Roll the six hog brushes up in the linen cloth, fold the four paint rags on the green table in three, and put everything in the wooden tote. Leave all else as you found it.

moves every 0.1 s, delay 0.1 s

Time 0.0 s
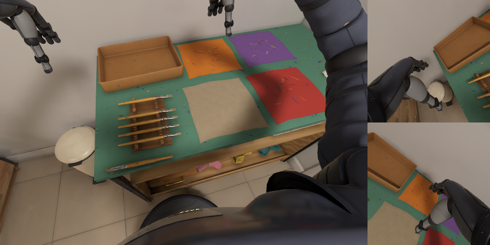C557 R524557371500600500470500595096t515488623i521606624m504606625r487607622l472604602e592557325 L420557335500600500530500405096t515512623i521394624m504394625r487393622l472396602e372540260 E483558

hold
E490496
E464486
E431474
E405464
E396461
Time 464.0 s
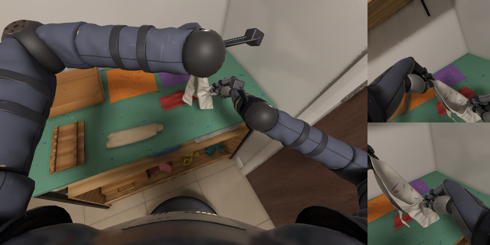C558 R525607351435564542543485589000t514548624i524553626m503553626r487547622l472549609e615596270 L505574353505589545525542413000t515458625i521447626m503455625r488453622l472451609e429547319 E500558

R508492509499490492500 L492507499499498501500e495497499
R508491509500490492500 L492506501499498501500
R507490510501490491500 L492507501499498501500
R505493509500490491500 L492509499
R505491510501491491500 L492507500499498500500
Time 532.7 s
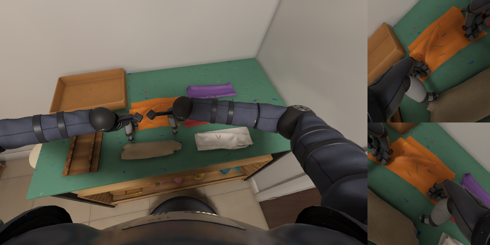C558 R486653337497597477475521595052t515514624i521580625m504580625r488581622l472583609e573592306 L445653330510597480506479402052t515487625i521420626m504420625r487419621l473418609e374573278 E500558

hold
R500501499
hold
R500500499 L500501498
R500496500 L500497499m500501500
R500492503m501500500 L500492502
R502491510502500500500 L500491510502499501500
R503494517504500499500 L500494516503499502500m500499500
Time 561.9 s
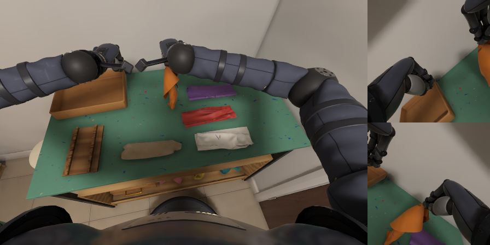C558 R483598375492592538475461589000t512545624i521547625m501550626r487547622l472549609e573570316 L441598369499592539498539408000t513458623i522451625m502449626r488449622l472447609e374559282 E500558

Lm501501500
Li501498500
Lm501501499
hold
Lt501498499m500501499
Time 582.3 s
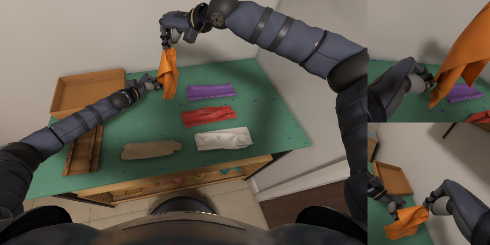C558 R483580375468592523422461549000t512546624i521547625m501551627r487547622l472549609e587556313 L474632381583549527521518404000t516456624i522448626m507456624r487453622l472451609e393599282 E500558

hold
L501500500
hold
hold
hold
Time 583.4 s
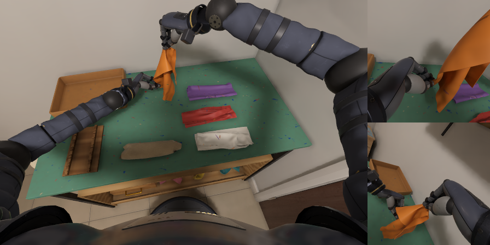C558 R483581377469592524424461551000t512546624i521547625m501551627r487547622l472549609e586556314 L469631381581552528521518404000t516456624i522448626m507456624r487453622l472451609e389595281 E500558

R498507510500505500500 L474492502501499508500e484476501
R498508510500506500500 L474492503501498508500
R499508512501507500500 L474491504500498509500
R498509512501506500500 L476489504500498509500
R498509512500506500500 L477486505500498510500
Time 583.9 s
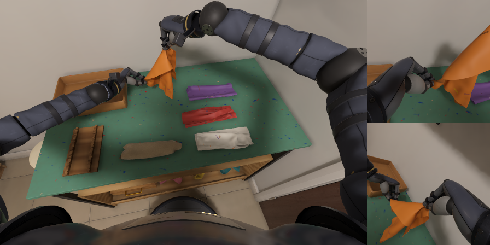C558 R482586383472592527430461560000t512546624i521547625m501551627r487547622l472549609e582557315 L452627383570565531521523405000t516456624i522448626m507456624r487453622l472451609e381583281 E500558

R498509513500507500500 L478485506500498511500
R497509513500508500500 L479483507500498511500
R498510514500508500500 L481483507500497511500
R498511515500508500500 L482481508500497512500
R498511516501508500500 L485480509500497513500e498476506
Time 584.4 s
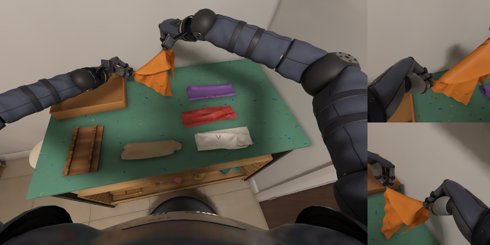C558 R481592391476592530439461569000t512546624i521547625m501550627r487547622l472549609e576561317 L440619387554577534521527406000t516456624i522448626m507456624r487453622l472451609e376570282 E500558

R497512516501508500500 L487478510500496514500e500478507
R497512516500509500500 L489477510500496514500e502481508
R497511516500509500500 L491476510500496514500e504483509
R497512516501509500500 L492476512500495514500e507484512
R497512516501509500500 L495476512500495514500e508486512
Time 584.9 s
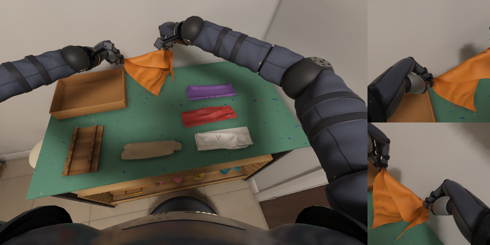C558 R479598400481592534451461578000t512546624i521547625m501550627r487547622l472549609e567565318 L432607392529588537520532407000t516456624i522448626m507456624r487453622l472451609e377559286 E500558

R498512516500508500500 L498476513501496513500e509487512
R498511516500508500500 L501477513501496511500e512487515
R498510514500508500500 L502481511500496510500
R498508511501506499500 L503484509500497508500
R498506509501505500500 L504486508501498506500
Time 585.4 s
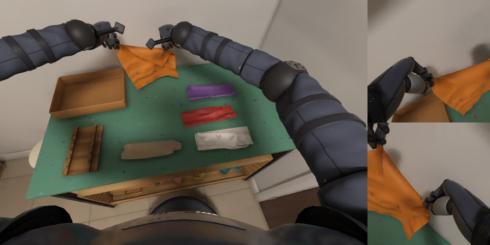C558 R478604409486592536464461585000t512546624i521547625m501551627r487547622l472549609e556567318 L431595399506592539520537409000t516456624i522448626m507456624r487453622l472451609e382551294 E500558

R498505507500504500500 L504489506501498505500
L502494503
R500500501 L500498501
hold
hold
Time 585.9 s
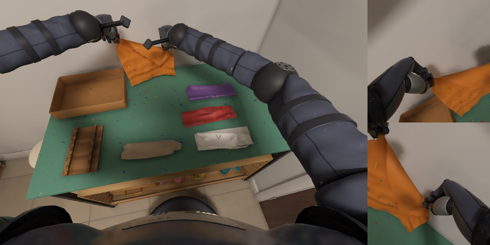C558 R478606411488592537467461586000t512546624i521547625m501551627r487547622l472549609e551568318 L432591401500592540520539410000t516456624i522448626m507456624r487453622l472451609e385549297 E500558

hold
hold
hold
hold
hold
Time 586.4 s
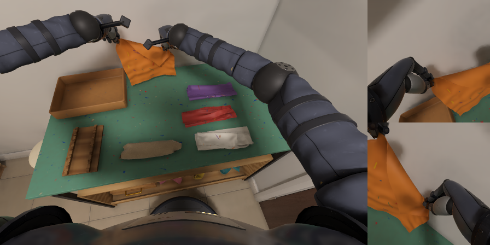C558 R478606411488592537467461586000t512546624i521547625m501551627r487547622l472549609e551568318 L432591401500592540519539410000t516456624i522448626m507456624r487453622l472451609e385549297 E500558

hold
hold
hold
hold
hold
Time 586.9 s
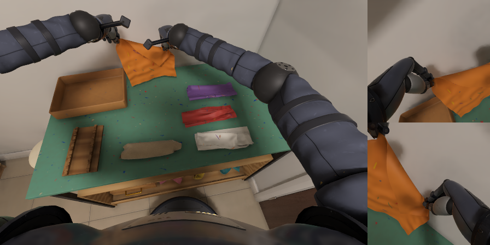C558 R478606411488592537467461586000t512546624i521547625m501551627r487547622l472549609e551568318 L432591401500592540519539410000t516456624i522448626m507456624r487453622l472451609e385549297 E500558

hold
hold
hold
hold
hold
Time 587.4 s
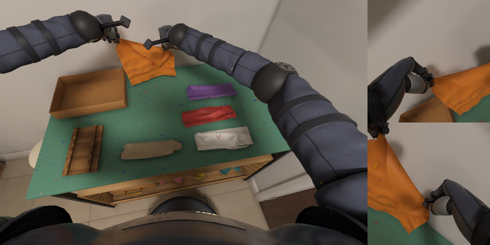C558 R478606411488592537467461586000t512546624i521547625m501551627r487547622l472549609e551568318 L432591401500592540519539410000t516456624i522448626m507456624r487453622l472451609e385549297 E500558

hold
hold
hold
hold
hold
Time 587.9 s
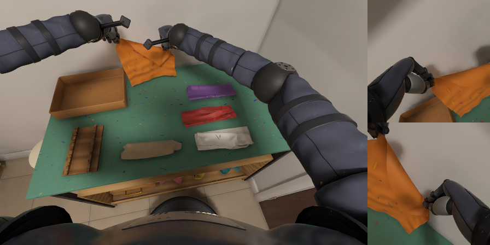C558 R478606411488592537467461586000t512546624i521547625m501551627r487547622l472549609e551568318 L432591401500592540519539410000t516456624i522448626m507456624r487453622l472451609e385549297 E500558

hold
hold
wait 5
R500506497 L501504498
R501513494 L502510495
R502519492499500500500e505508498 L503514492499500500500
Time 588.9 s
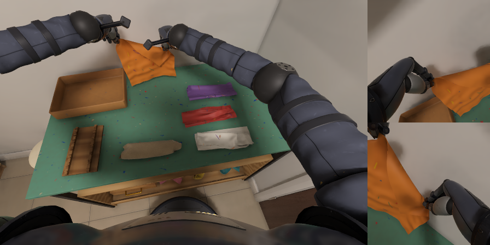C558 R478607411488592537467461586000t512546624i521547625m501551627r487547622l472549609e552569318 L432591401500592540519539410000t516456624i522448626m507456624r487453622l472451609e385550297 E500558

R502522489e506510498 L503516489498500500500
R502522486499500500500e509512497 L503518486
R503521483498500500500 L503519484498499500500
R504519482498500499500 L504518482
R505518480498500499500 L505516480498500499500
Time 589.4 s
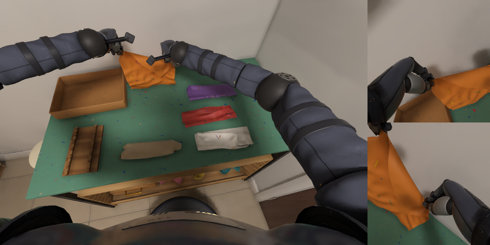C558 R479617405488593536467463587000t512546624i521547625m501551627r487547622l472549609e556575316 L433600395500592538520537409000t516456624i522448626m507456624r487453622l472451609e383553295 E500558

R505516479498500500500 L504516479497500499500
R505515479497500500500 L504515479e495503494
R504515479497500499500 L505516479497500500500e495503494
R504516479497500499500 L504516479497501500500e495504494
R504515480497500499500 L504517479497500499500e495504494
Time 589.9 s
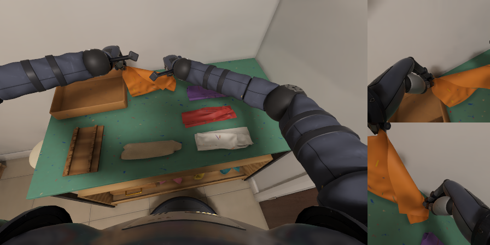C558 R481628393490594531467467588000t512546624i521547625m501551627r487547622l472549609e563581313 L436610383501594534520533408000t516456624i522448626m507456624r487453622l472451609e380557291 E500558

R505515480497500499500 L505517479497500499500
R504515480497500500500 L505516480497500500500
R505517480496500499500 L504516480497500500500
R504516480495500499500 L504516480496500500500
R504517479495500499500e507505496 L504516481496500499500
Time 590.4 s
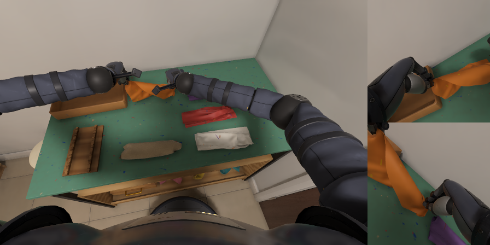C558 R484637381491596526466473590000t512546624i521547625m501551627r487547622l472549609e569586310 L439619371502596529520528406000t516456624i522448626m507456624r487453622l472451609e378560288 E500558

R504516480496500499500e507504497 L504517480496500499500
R504515482495500499500 L505517480496500500500
R504513483495500499500 L505517480496500500500
R503512485496500499500 L505517480496500500500e500504499
R502510488496500499500 L504518480496500500500e500503499
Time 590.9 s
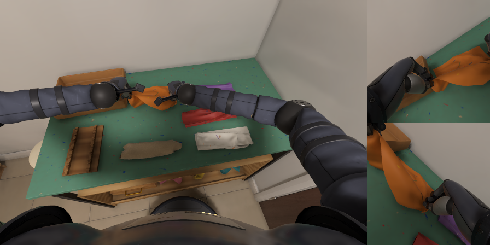C558 R486644371493598518466481592000t512546624i521547625m501551627r487547622l472549609e572589308 L441628361503597522521521405000t516456624i522448626m507456624r487453622l472451609e377563287 E500558

R502507491496500499500 L504518481497500500500
R502505493496500499500 L504519481497500500500
R501505494497500499500 L504519481497500500500
R501504495497500500500 L504518482497500500500
R501503495497500500500 L504519482497500500500
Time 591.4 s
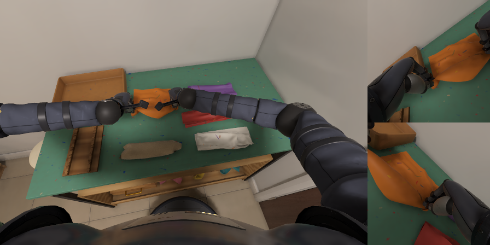C558 R487650365494599510466488593000t512546624i521547625m501551627r487547622l472549609e573591307 L443639349503599516521515403000t516456624i522448626m507456624r487453622l472451609e378567285 E500558

R501503496497500499500 L504519482497500500500
R500503497 L504518483
R500501498498500500500 L504516485498500500500e503505502
R500501498 L503514488e503504502
R501500500499500500500 L502511491498500500500
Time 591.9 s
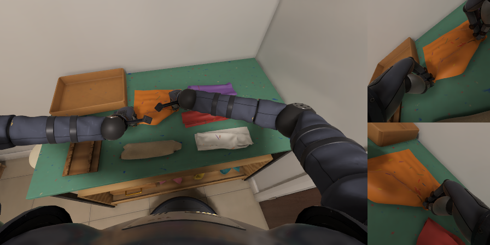C558 R488651363495600505466493594000t512546624i521547625m501551627r487547622l472549609e573591307 L446649340503599511521510403000t516456624i522448626m507456624r487453622l472451609e379572285 E500558

L501509492
R500500500 L501504495
hold
L500500500
hold
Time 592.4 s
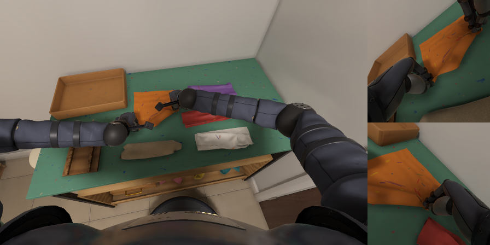C558 R488651363495600505466494594000t512546624i521547625m501551627r487547622l472549609e573591307 L446653336503599510521509403000t516456624i522448626m507456624r487453622l472451609e379574285 E500558

Lt503471484m498506497r500499500
L500497497t502484492i498508496m498497500r499492501l498493502
L499494494t500511500i499487501m498480503r498473503l498477502
L499491495t500528501i500476500m499468502r499469501l500469500
L499488497t500535502i499472499m499470503r501472499
L500486500499501500500t500528500i499480498m500484499r502486497
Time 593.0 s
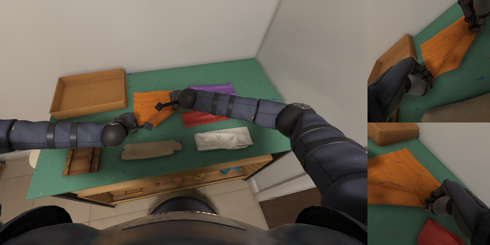C558 R488651363495600504465494594000t512546624i521547625m501551627r487547622l472549609e573591307 L446652335503599510521509403000t515457623i522442627m504447625r486438624l470437612e378573284 E500558

L500486503499502500500t500512500i499491499m501489500l501493499
L501487508498505500500m501494499
L502490511497507500500
L503493514498507500500
L503495514498507500500
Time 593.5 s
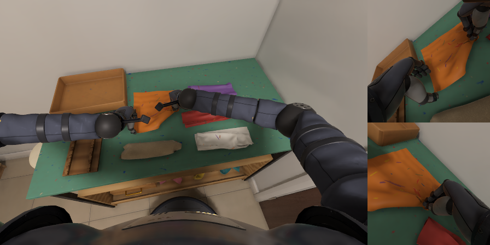C558 R488651363495600505465494594000t512546624i521547625m501551627r487547622l472549609e573591307 L446644337504600507515506401055t515489624i521418625m504419625r487418622l472416609e376569283 E500558

L503497515497507499500
L502500515498506499500e503494506
L501503514498504500500e505495508
L501504513499503500500e505498507
L501505511499503500500
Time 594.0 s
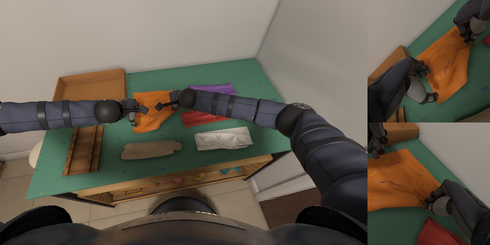C558 R488651363495600505465494594000t512546624i521547625m501551627r487547622l472549609e573591307 L448643345505600501503501400055t515489625i521418625m504418625r487417622l472415609e378565287 E500558

L501505509499502500500
L500504507500501500500
L500503505500501500500
L501502502
hold
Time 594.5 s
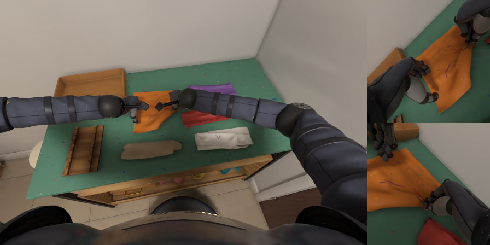C558 R488651363495600505466494594000t512546624i521547625m501551627r487547622l472549609e573591307 L448646350505600500499500400055t515489625i521418625m504418625r487417622l472415609e380565289 E500558

L500500500
hold
hold
L500504500
L500509500
L500512500
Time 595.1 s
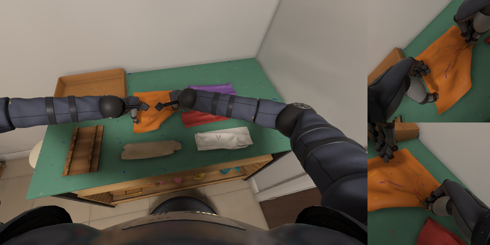C558 R488651363495600505466494594000t512546624i521547625m501551627r487547622l472549609e573591307 L448647350505600500499500400055t515489625i521418625m504418625r487417622l472415609e380566289 E500558

L500512500
L500511500
L500510500
L500508500
L500506500
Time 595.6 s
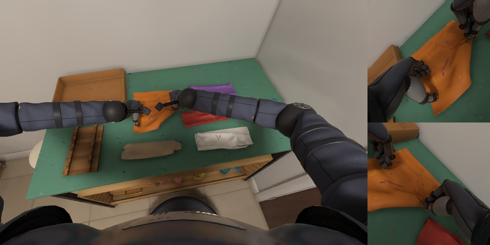C558 R488651363495600504466494594000t512546624i521547625m501551627r487547622l472549609e573591307 L448653350505600500499500400055t515489625i521418625m504418625r487417622l472415609e381570289 E500558

L500504500
hold
hold
R500500500 L500502498t500495500i500504500m500503501r500504500l501504500
L500501497t500487500i500512500m500511501r500512500l501511500
L500502496i500512500r500512500l500511500
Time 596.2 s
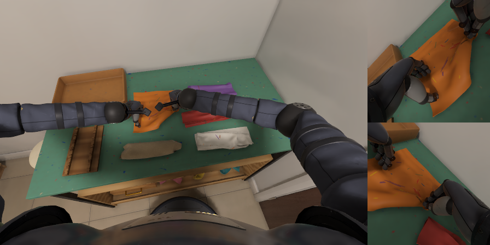C558 R488651363495600505465494594000t512546624i521547625m501551627r487547622l472549609e573591307 L448654350505600500499500400055t515489625i521419625m504419625r488418622l472416609e382570289 E500558

L500502495t500489500i500511500m500505500r500511500l500510500
L500503494t501489498i500506499m500506499r500505500
L499503495t502477493i500512497m500510497r500504500l500505500
L499502495t503470488i500516495m500514496r500503500l500504500
L500502495t502476490m500512497r500504500l500504500
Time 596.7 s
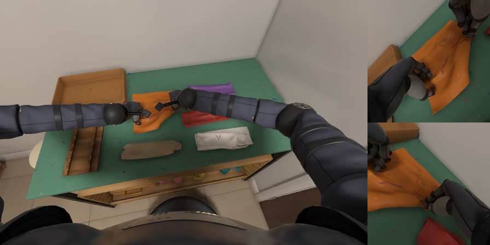C558 R488651363495600504465494594000t512546624i521547625m501551627r487547622l472549609e573591307 L448654349505600501499501400028t516472624i521433625m504424626r488432622l473429610e381571289 E500558

L500501496t501491497i500507498m500507499r500505500l500505500
L500500497t500501502i499503500m500502501
Lt499506503i499502500r500505500l500504500
L500500499t499508504i500502500m500500501r500504500l500504500
Lt499508504i500500501m500500501r500504500
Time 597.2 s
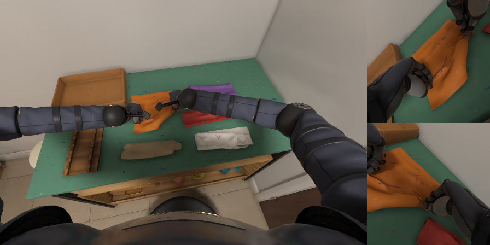C558 R488651363495600504465494594000t512546624i521547625m501551627r487547622l472549609e573591307 L448655347505600500499500400000t517453618i521441624m504438623r487438622l472436610e381571288 E500558

Lt500507503i500499501m500499501
Lt499514503i500490502m500494502r500491500l501492500
Li500488501m500493502r500492500l501493500
Li500488501m500493502r500492500l500493500
Lt500506501i500491501m499494502l500497500
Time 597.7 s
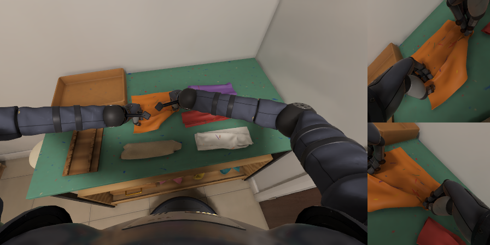C558 R488651363495600505466494594000t512546624i521547625m501551627r487547622l472549609e573591307 L448655347505600500499500400018t515469624i521436625m504436624r487435622l473433610e381571288 E500558

Lm499494502
Lt500504501
Lt500504500i501499500
Li501500500m500495501
Lt500497500i500503500m500500501r500504500l500503500
Li500505500m500504501r500506500l500505500
Li500506499l500506500
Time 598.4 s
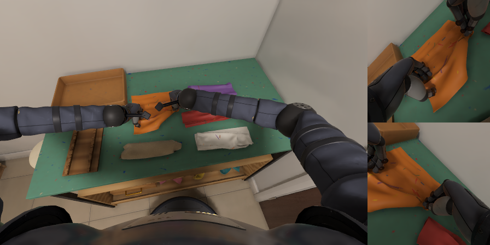C558 R488651363495600505466494594000t512546624i521547625m501551627r487547622l472549609e573591307 L448654347505600500499500400029t515475624i521429626m504433625r487433622l473431610e381571288 E500558

Lt500495500i500507500m500505500r500506500l500506500
Lt500495500i500506500m500506500r500506500l500506500
Lm500506499r500506500l500506500
Lt500495500i500506500m500501500r500506500l500506499
Lt500495500i500506500r500506500l500506499
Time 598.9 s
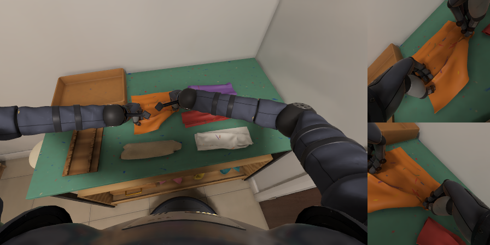C558 R488651363495600504465494594000t512546624i521547625m501551627r487547622l472549609e573591307 L448654348505600500499501400014t515468625i521438626m504438626r487443622l472441610e381571288 E500558

Lt500495500i500506500m500499500r500506500l500506500
Lt500494500i500507500r500506499
Lt500494500i500507500r500505499l500505500
Lt500493499i500507499
Lt500492499i500507498
